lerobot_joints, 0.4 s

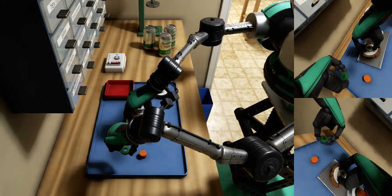R joints 97 -5 -85 56 57 -70 54, 621 148 68, 1 1 -100, 98 22 1, 18, tips 15 30 124, 23 61 125, 6 64 126, -10 40 59, -21 40 53. L joints 65 25 -11 68 47 -91 -28, 659 284 89, 0 0 -100, -83 56 0, 22, tips 15 -26 124, 24 -63 126, 6 -64 125, -10 -43 56, -22 -42 51. Torso joints 229. Base. Camera 588 699 681, 1 -73 -68, -100 0 -1
{"right_j1.pos": 96.8, "right_j2.pos": -5.3, "right_j3.pos": -84.6, "right_j4.pos": 56.5, "right_j5.pos": 56.5, "right_j6.pos": -69.6, "right_j7.pos": 53.6, "right_grip.pos": 19, "right_thumb_x.pos": 15.2, "right_thumb_y.pos": 30.0, "right_thumb_z.pos": 124.0, "right_index_x.pos": 23.4, "right_index_y.pos": 61.3, "right_index_z.pos": 125.1, "right_middle_x.pos": 5.6, "right_middle_y.pos": 64.4, "right_middle_z.pos": 125.5, "right_ring_x.pos": -9.6, "right_ring_y.pos": 40.0, "right_ring_z.pos": 59.0, "right_little_x.pos": -21.2, "right_little_y.pos": 39.8, "right_little_z.pos": 53.2, "left_j1.pos": 65.5, "left_j2.pos": 25.2, "left_j3.pos": -10.7, "left_j4.pos": 68.1, "left_j5.pos": 47.1, "left_j6.pos": -91.0, "left_j7.pos": -28.2, "left_grip.pos": 23, "left_thumb_x.pos": 15.4, "left_thumb_y.pos": -26.0, "left_thumb_z.pos": 124.3, "left_index_x.pos": 23.5, "left_index_y.pos": -62.7, "left_index_z.pos": 125.9, "left_middle_x.pos": 6.1, "left_middle_y.pos": -64.2, "left_middle_z.pos": 124.6, "left_ring_x.pos": -9.7, "left_ring_y.pos": -43.3, "left_ring_z.pos": 55.7, "left_little_x.pos": -22.0, "left_little_y.pos": -41.8, "left_little_z.pos": 50.6, "t1.pos": 229.3, "forward.pos": 0.0, "left.pos": 0.0, "turn_left.pos": 0.0}

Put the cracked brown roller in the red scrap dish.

{"right_j1.pos": 102.2, "right_j2.pos": -5.0, "right_j3.pos": -85.2, "right_j4.pos": 55.8, "right_j5.pos": 62.3, "right_j6.pos": -71.4, "right_j7.pos": 51.7, "right_grip.pos": 2, "right_thumb_x.pos": 16.2, "right_thumb_y.pos": 48.5, "right_thumb_z.pos": 118.0, "right_index_x.pos": 22.4, "right_index_y.pos": 53.8, "right_index_z.pos": 122.1, "right_middle_x.pos": 5.7, "right_middle_y.pos": 53.8, "right_middle_z.pos": 121.5, "right_ring_x.pos": -10.0, "right_ring_y.pos": 41.5, "right_ring_z.pos": 56.4, "right_little_x.pos": -21.1, "right_little_y.pos": 40.7, "right_little_z.pos": 51.6, "left_j1.pos": 65.2, "left_j2.pos": 25.2, "left_j3.pos": -10.7, "left_j4.pos": 68.1, "left_j5.pos": 47.1, "left_j6.pos": -90.8, "left_j7.pos": -28.3, "left_grip.pos": 8, "left_thumb_x.pos": 17.0, "left_thumb_y.pos": -38.1, "left_thumb_z.pos": 121.3, "left_index_x.pos": 22.0, "left_index_y.pos": -53.8, "left_index_z.pos": 123.1, "left_middle_x.pos": 6.1, "left_middle_y.pos": -61.1, "left_middle_z.pos": 123.5, "left_ring_x.pos": -10.2, "left_ring_y.pos": -42.9, "left_ring_z.pos": 55.7, "left_little_x.pos": -21.6, "left_little_y.pos": -41.6, "left_little_z.pos": 50.9, "t1.pos": 231.1, "forward.pos": -0.1, "left.pos": -0.2, "turn_left.pos": 0.0}
